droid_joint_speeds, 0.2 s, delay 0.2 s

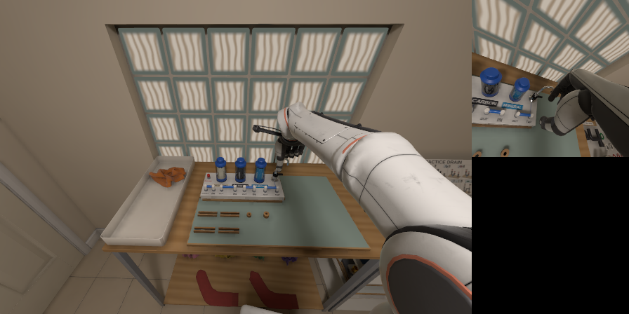R joints -12 -1 103 -34 52 21, 629 91 254, 1 1 -100, 98 -20 1, 29, tips 21 31 177, 22 101 178, 9 62 105, -14 57 93, -30 56 84. Torso joints 494. Base. Camera 27 173 697, 80 16 -58, 19 -98 0

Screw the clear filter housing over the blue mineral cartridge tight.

[0.01, -0.03, 0.03, 0.01, 0.00, -0.02, 0.79, 0.000, 0.000, 0.000, 0.000, 0.000, 0.000, 0.000, 0.000, 0.000, 0.000, 0.000, 0.000, 0.000, 0.000, 0.000, 0.000, 0.000, 0.000, 0.00]
